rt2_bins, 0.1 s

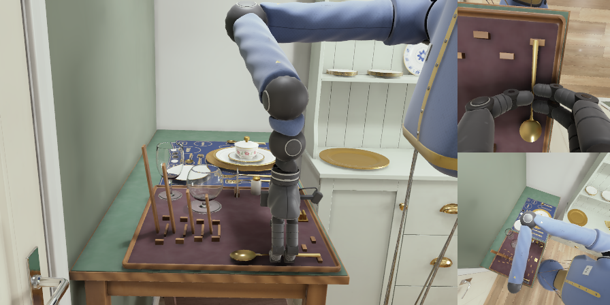R 485 243 18, -1 -1 -100, -19 98 -1, 0, tips 0 -12 159, 15 8 160, -15 8 160. Base. Camera 474 1110 510, 15 -95 -28, -99 -16 3

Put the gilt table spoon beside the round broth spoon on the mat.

0 128 128 128 128 128 128 255 128 128 128 128 128 128 128 128 128 128 128 128
